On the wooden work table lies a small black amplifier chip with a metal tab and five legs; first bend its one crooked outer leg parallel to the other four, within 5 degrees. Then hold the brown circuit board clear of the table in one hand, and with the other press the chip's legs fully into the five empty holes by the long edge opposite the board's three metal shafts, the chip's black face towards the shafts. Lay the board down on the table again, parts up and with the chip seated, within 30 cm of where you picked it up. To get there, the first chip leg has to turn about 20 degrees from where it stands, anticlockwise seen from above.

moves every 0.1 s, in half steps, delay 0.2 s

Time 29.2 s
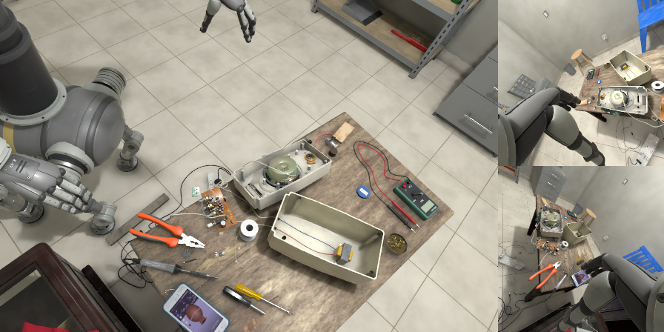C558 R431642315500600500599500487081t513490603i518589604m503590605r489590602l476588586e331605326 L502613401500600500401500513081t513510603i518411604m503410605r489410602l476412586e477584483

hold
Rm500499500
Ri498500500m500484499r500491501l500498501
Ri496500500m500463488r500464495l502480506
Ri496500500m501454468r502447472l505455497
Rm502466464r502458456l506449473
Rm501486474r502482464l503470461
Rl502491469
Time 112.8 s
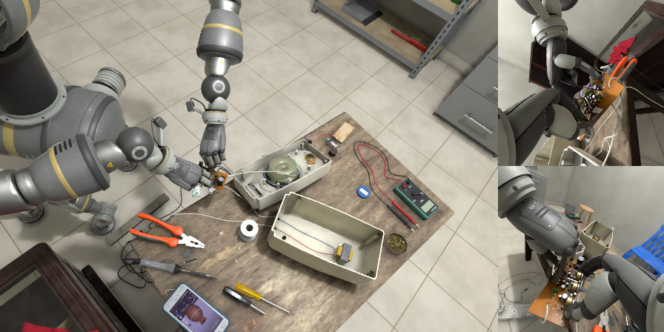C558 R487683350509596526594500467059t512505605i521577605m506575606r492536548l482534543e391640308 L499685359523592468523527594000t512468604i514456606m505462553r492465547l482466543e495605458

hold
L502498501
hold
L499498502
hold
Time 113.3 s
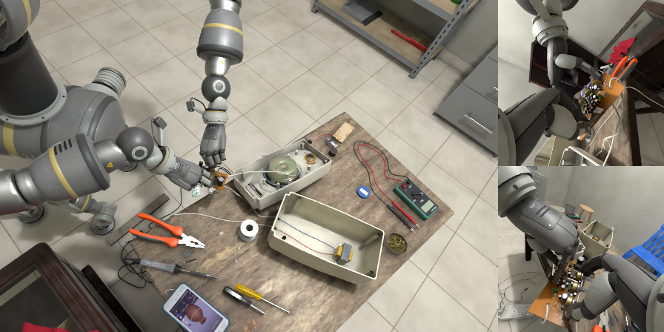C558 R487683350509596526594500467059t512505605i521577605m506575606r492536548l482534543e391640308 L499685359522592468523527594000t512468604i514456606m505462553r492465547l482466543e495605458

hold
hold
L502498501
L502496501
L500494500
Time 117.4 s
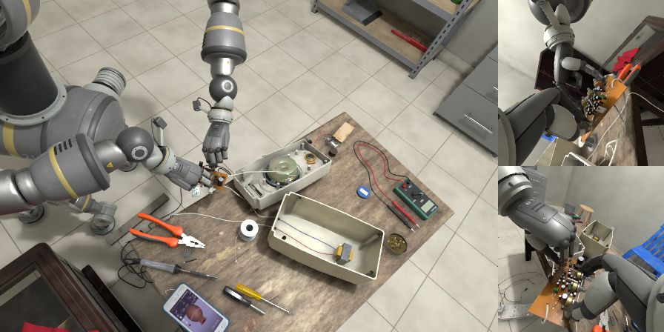C558 R487683350509596526594500467059t512505605i521577605m506575606r492536548l482534543e391640308 L500684359516589458528537589000t512468604i514456606m505462552r492464547l481465543e492611463

hold
hold
hold
L498502499
hold
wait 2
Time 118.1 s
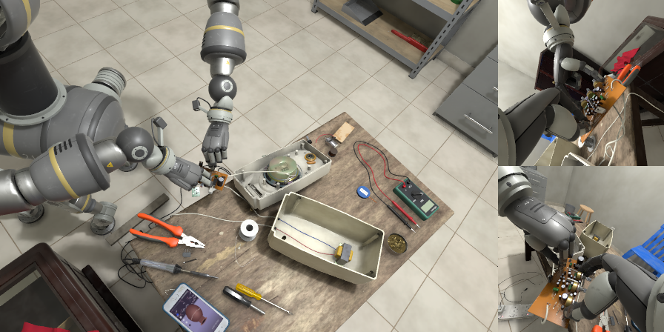C558 R487683350509596526594500467059t512505605i521577605m506575606r492536548l482534543e391640308 L499684359516589458528537589000t513468604i514456606m505462552r492464547l481465543e492612463

L497500501
L497502501
L500502500
hold
L501502498
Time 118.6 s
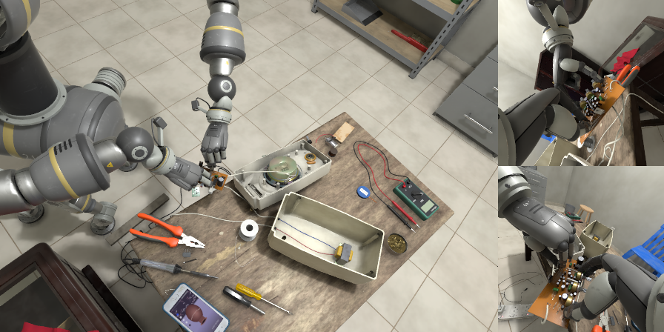C558 R487683350509596526594500467059t512505605i521577605m506575606r492536548l482534543e391640308 L499685359516589458528537589000t513468604i514456606m505462552r492464547l481465543e492612463

hold
L500500500t501489497
hold
hold
hold
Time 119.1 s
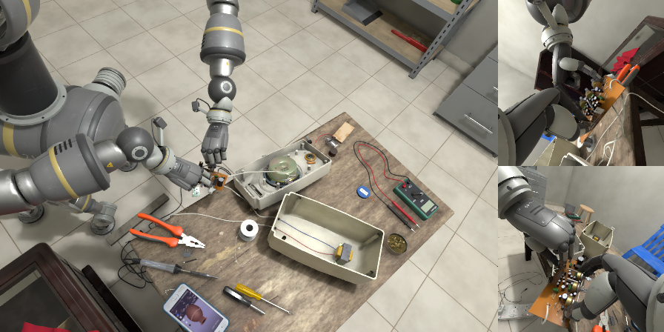C558 R487683350509596526594500467059t512505605i521577605m505575606r492536548l482534543e391640308 L499685359516589458528537589000t513469604i514456606m505462552r492464547l481465543e492612463

L500498500
hold
L502498501
L502498501
L502498501
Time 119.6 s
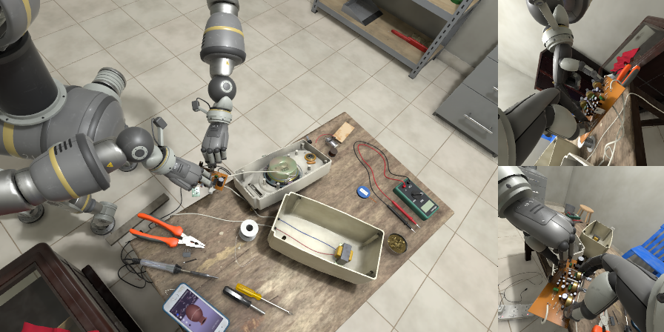C558 R487683350509596526594500467059t512505605i521577605m505575606r492536548l482534543e391640308 L499684359516589458528537589000t513468605i514456606m505462552r492464547l481465543e492612463

L502500501
hold
hold
hold
hold
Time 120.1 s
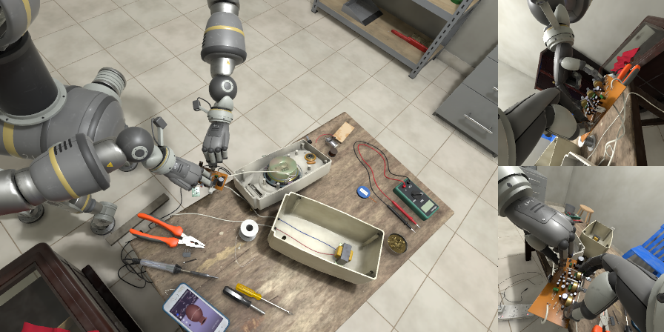C558 R487683350509596526594500467059t512505605i521577605m505575606r492536548l482534543e391640308 L500684359516589458528537589000t513468605i514456606m505462552r492464547l481465543e492612463

L498502499
hold
L501502498
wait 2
L502500501
hold
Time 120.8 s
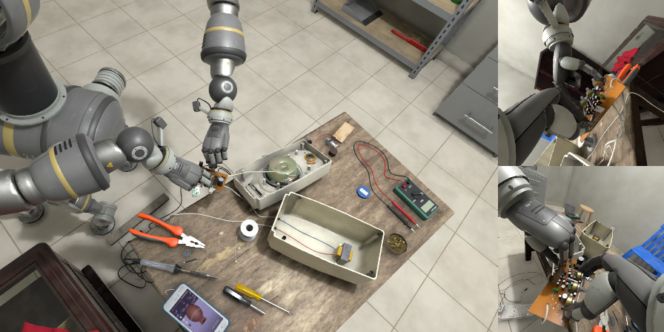C558 R487683350509596526594500467059t512505605i521577605m505575606r492536548l482534543e391640308 L500685359516589458528537589000t513468605i514456606m505462552r492464547l481465543e492612463

hold
L500502500
hold
hold
hold
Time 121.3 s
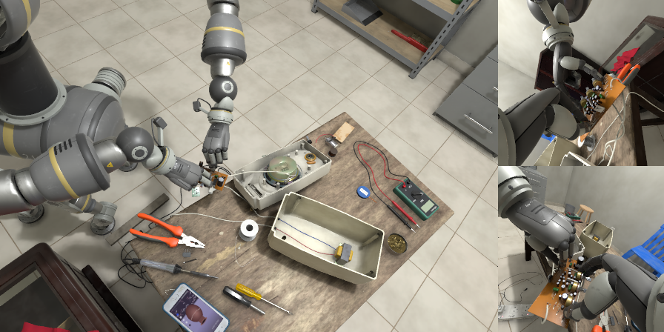C558 R487683350509596526594500467059t512505605i521577605m505575606r492536548l482534543e391640308 L500685359516589458528537589000t513468605i514456606m505462552r492464547l481465543e492612463

hold
hold
L500502500
L498502499
L498502499
L498502499
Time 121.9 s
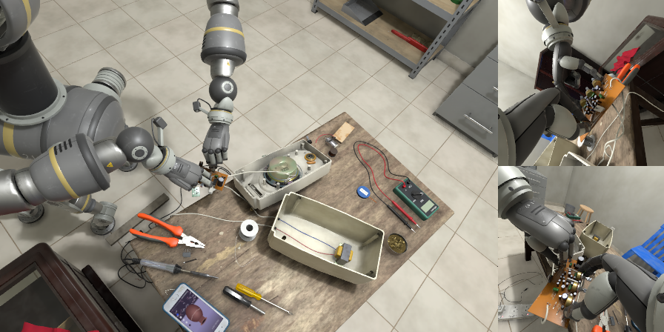C558 R487683350509596526594500467059t512505605i521577605m505576606r492536548l482534543e391640308 L500685359516589458528537589000t513468605i514456606m505462552r492464547l481465543e492612463

L501504498
L501504498
hold
hold
hold
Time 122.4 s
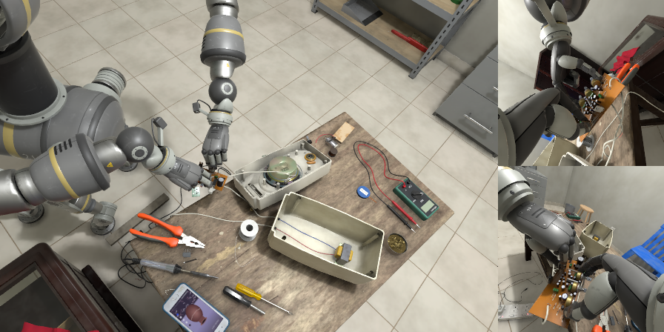C558 R487683350509596526594500467059t512505605i521577605m505576606r492536548l482534543e391640308 L500686359516589458528537589000t513468605i514456606m505462552r492464547l481465543e492613462

hold
L500502500
L498502499
L498502499
hold
L500502500
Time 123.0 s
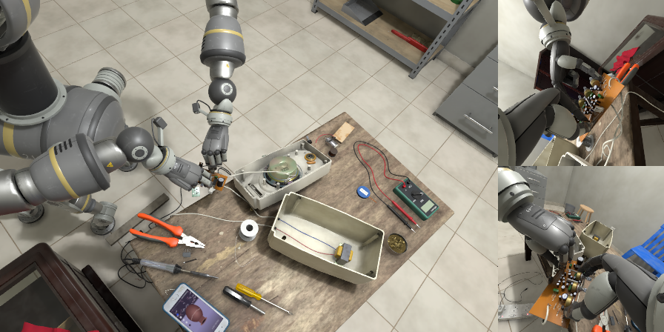C558 R487683350509596526594500467059t512505605i521577605m505576606r492536548l482534543e391640308 L499686359516589458528537589000t512468605i514456606m505462552r492464547l481465543e491613462

hold
hold
hold
L500500500
L500498500
hold
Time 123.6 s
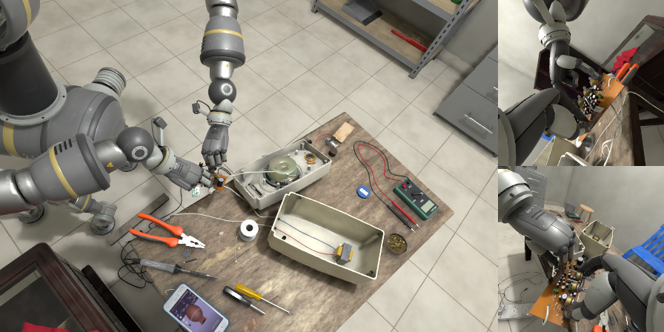C558 R487683350509596526594500467059t512505605i521577605m505576606r492536548l482534543e391640308 L499686359516589458528537589000t512468605i514456606m505462552r492464547l481465543e491613462

L502498501
hold
Lt502491497i502509497
Lt501497499i501503499
Lt500501500i499500500
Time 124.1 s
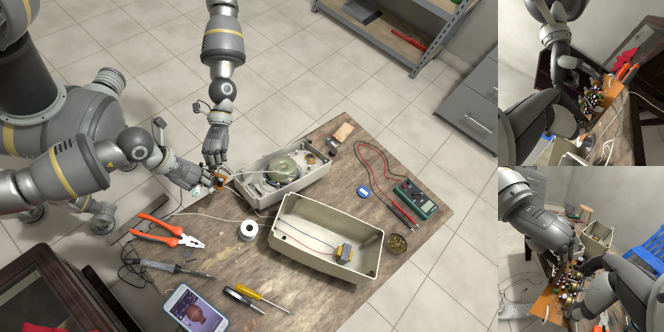C558 R487683350509596526594500467059t512505605i521577605m505576606r492536548l482534543e391640308 L500686359516589458528537589000t513468605i514456606m505462552r492464547l481465543e492613462

Li499500500
Lt500501500i500499500
Lt500501500i500499500
Lt500503500i500497500
Lt500506500i499490499m500501503r500500501l500500501
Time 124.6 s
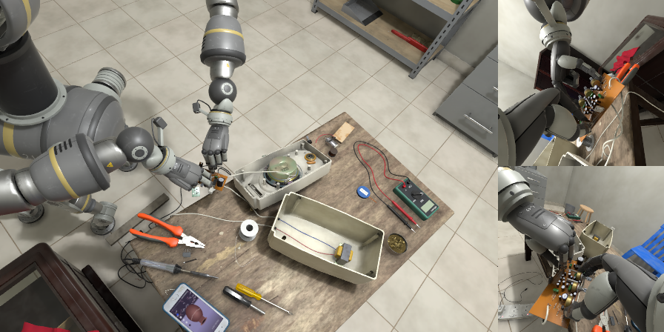C558 R487683350509596526594500467059t512505605i521577605m505576606r492536548l482534543e391640308 L500686359516589458528537589000t512471605i514455606m505462552r492464547l481465543e492613462

Li498488498m500501505r500501503l501502503
Lt500502499i499493498m500500505r500502506l501502504
Lt500499500i499498500m500500503r500500504l500501502
Lt500498500i500501501m500500502r500500502l500500501
Lt500498500m500500502r500500502l500500501
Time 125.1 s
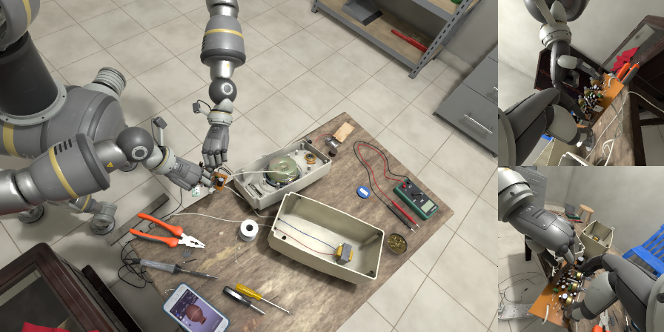C558 R487683350509596526594500467059t512505605i521577605m505576606r492536548l482534543e391640308 L500686359516589458528537589009t512476604i513446604m505463557r492466551l482467546e492613462

hold
Li500501500m500500502l500500501
Lr500500502l500500501
Lm500500502l500500501
Ll501500501
Lm500500502l501500502
L500498500
L499494502l500500501
L500486506
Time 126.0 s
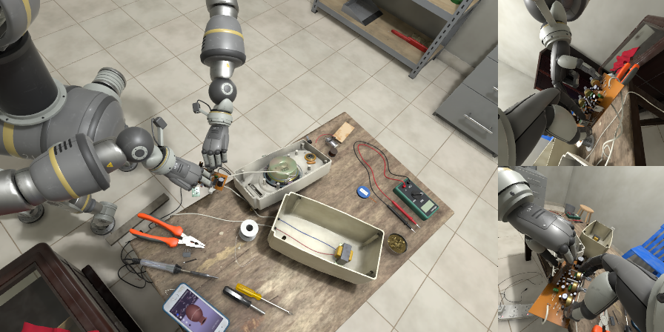C558 R487683350509596526594500467059t512505605i521577605m505576606r492536548l482534543e391640308 L500686359516589458528537589006t512474604i513448605m506464562r492466555l482467550e492613462

L501474515
L499466525
L498466533
L496470535
L496476528
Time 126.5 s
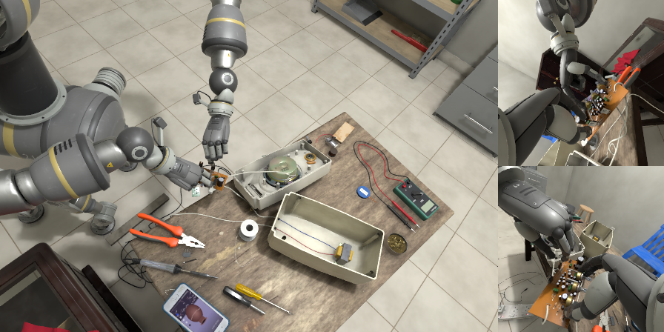C558 R487683350509596526594500467059t512505605i521577605m505576606r492536548l482534543e391640308 L499679364516589458528537589006t512474604i513448605m506464563r492466555l482467550e494607468

L497484520
L498494510
hold
L500500500
hold
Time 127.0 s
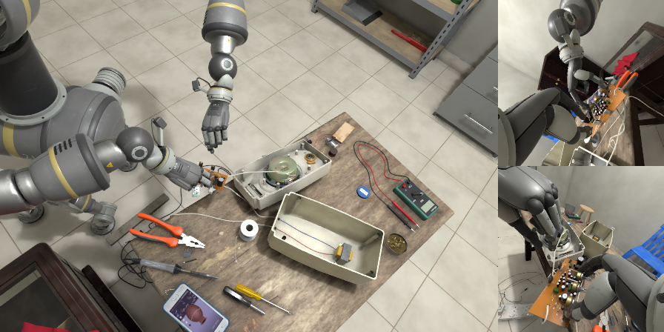C558 R487683350509596526594500467059t512505605i521577605m505576606r492536548l482534543e391640308 L499675369516589458528537589006t512474604i513448605m506464563r492466555l482467550e494604473

hold
Lt500504501i500495501m499500503
Lt500515502i500483502m499498517
Lt500527501i503473501m498481535
Lt500531498i504473499m498453537
Lt500523497i505480497m501455523
Li505490497m502467506
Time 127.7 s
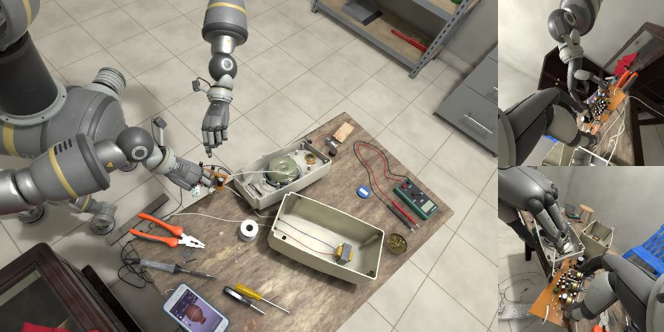C558 R487683350509596526594500467059t512505605i521577605m505576606r492536548l482534543e391640308 L499675369516589458528537589053t512499606i515421607m503444599r492466555l482467550e494603473

Lm502486500
hold
Lt500495501i501500500m500501500
R499500497505500498500 L499500502498504495500t500491501i500503500m500505499
R499498497510500495500 L500500504497508486500t500489501i500506500m500509500
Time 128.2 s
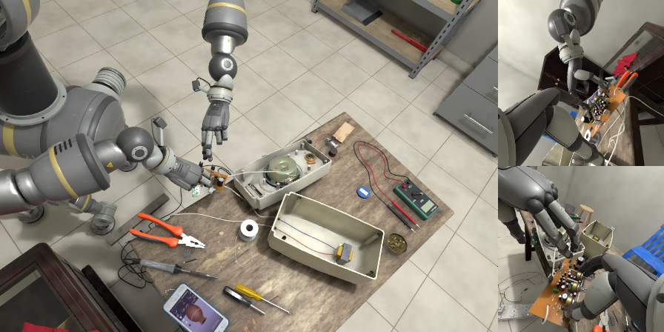C558 R487683350509596526594500467059t512505605i521577605m505576606r492536548l482534543e391640308 L499675369516589458528537589081t512509604i520415606m505412606r492466555l482467550e494603473

R499498497510500495500 L500502506496512477500t500489500i500508499m500510500
R501500498508500496500 L501502509495516473500t500489500m500511500
L500504511495518468500t500495500i500506499m500511500
L501502509493518467500t500495500m500505500
L501504509493518467500t500496500i500505500m500505500
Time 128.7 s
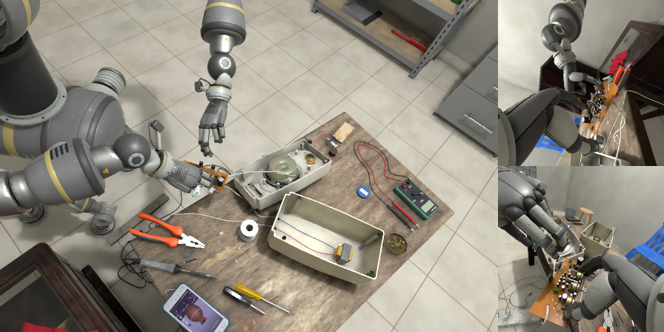C558 R487683349512594533594499467059t512505605i521577605m505576606r492536548l482534543e389639307 L499676370529583451546533583054t512493604i520425605m505427605r492466555l482467550e492607477

L502504511495518466500t501500500i500501500m500501500
L500504511495518466500t500496500i500503500m500503500
L501502509493520467500t500499500i500501500m500501500
L501504509493520467500
L503504510495518468500i500502500
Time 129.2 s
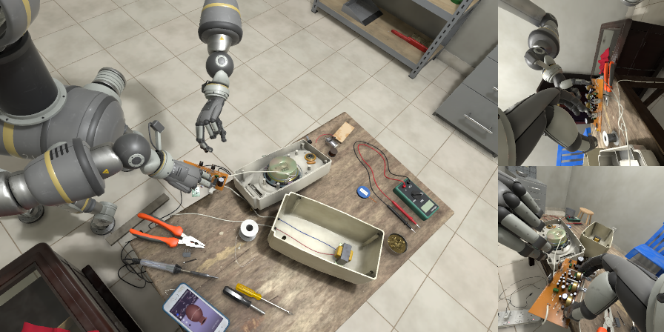C558 R487683349512594533594499467059t512505605i521577605m505576606r492536548l482534543e389639307 L500676373543568440568519571045t513489605i520430605m505432605r492466555l482467550e489612482

L502504511495518468500
L502504511495518468500
L503504510493518467500
L503504510493518467500
L501504509495518468500
